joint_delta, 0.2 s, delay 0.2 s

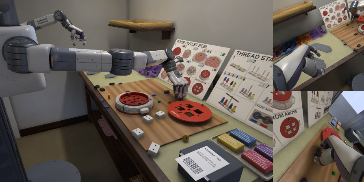R joints 83 21 -88 40 51 -95 105, 722 -347 826, 0 0 -100, 6 -100 0, 13, tips 15 27 124, 15 66 125, 7 44 74, -10 40 66, -22 39 60. L joints 69 96 -49 116 114 -68 16, 422 360 1030, -10 -36 -93, -97 23 2, 27, tips 15 -14 124, 21 -77 125, 6 -34 76, -9 -32 67, -20 -34 61. Torso joints 587. Base. Camera 69 -959 1225, 49 78 -39, 85 -53 0

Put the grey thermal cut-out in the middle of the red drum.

R500501500501500500500493t500505500i501496500m500500500r500500501l500499500 L500500500500500500500499t500500500i500500500m500500500r500500501l501500501 B500500500
